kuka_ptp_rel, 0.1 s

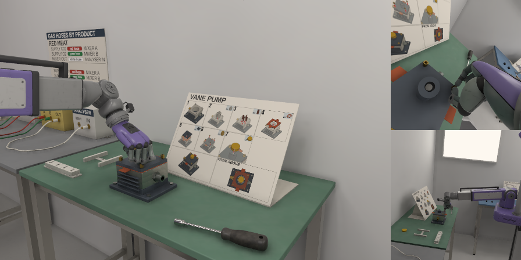R joints -16 82 102 -36 -83 97, 651 60 915, 2 3 -100, 24 -97 -2, 0, tips 19 38 105, 19 55 103, 7 33 71, -8 28 65, -17 31 57. Torso joints 700. Base. Camera 194 -651 1235, 67 70 -25, 73 -69 -1

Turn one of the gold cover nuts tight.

PTP_REL {A1 0.85, A2 0.41, A3 19.7, A4 3.83, A5 -5.84, A6 9.82}
